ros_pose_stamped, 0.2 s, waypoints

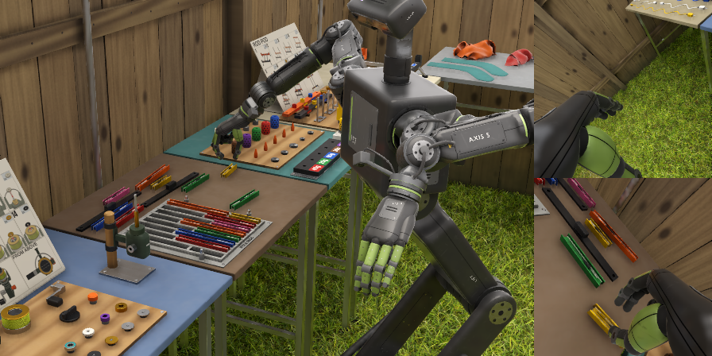R 285 -583 865, 0 0 -100, 92 -38 0, 28, tips 15 26 124, 24 68 125, 6 68 125, -10 40 66, -22 39 60. L 289 528 1059, 1 0 -100, -76 -65 0, 96, tips 15 12 123, 21 -106 124, 4 -106 125, -13 -107 122, -28 -104 102. Base. Camera 834 1650 1753, -27 -88 -39, -96 28 1
right_pose: {position: {x: 0.2850, y: -0.5832, z: 0.8654}, orientation: {x: 0.831, y: 0.556, z: 0.001, w: 0.001}}
right_gripper: {position: 0.0277}
right_thumb: {thumb_x: 0.0146, thumb_y: 0.0255, thumb_z: 0.1243}
right_index: {index_x: 0.0239, index_y: 0.0684, index_z: 0.1251}
right_middle: {middle_x: 0.0060, middle_y: 0.0680, middle_z: 0.1253}
right_ring: {ring_x: -0.0098, ring_y: 0.0404, ring_z: 0.0661}
right_little: {little_x: -0.0216, little_y: 0.0389, little_z: 0.0598}
left_pose: {position: {x: 0.2885, y: 0.5277, z: 1.0589}, orientation: {x: -0.909, y: 0.417, z: -0.003, w: 0.001}}
left_gripper: {position: 0.0960}
left_thumb: {thumb_x: 0.0151, thumb_y: 0.0120, thumb_z: 0.1231}
left_index: {index_x: 0.0211, index_y: -0.1056, index_z: 0.1242}
left_middle: {middle_x: 0.0040, middle_y: -0.1062, middle_z: 0.1253}
left_ring: {ring_x: -0.0125, ring_y: -0.1069, ring_z: 0.1215}
left_little: {little_x: -0.0281, little_y: -0.1044, little_z: 0.1022}
base: {forward: 0.0000, left: 0.0000, turn_left: 0.000}

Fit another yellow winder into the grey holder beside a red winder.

right_pose: {position: {x: 0.2666, y: -0.6144, z: 0.8551}, orientation: {x: 0.900, y: 0.437, z: -0.001, w: 0.002}}
right_gripper: {position: 0.0275}
right_thumb: {thumb_x: 0.0147, thumb_y: 0.0253, thumb_z: 0.1243}
right_middle: {middle_x: 0.0060, middle_y: 0.0681, middle_z: 0.1253}
right_ring: {ring_x: -0.0099, ring_y: 0.0406, ring_z: 0.0656}
right_little: {little_x: -0.0214, little_y: 0.0388, little_z: 0.0598}
left_pose: {position: {x: 0.2891, y: 0.5279, z: 1.0587}, orientation: {x: -0.908, y: 0.418, z: -0.001, w: 0.001}}
base: {forward: 0.0002, left: 0.0000, turn_left: 0.000}
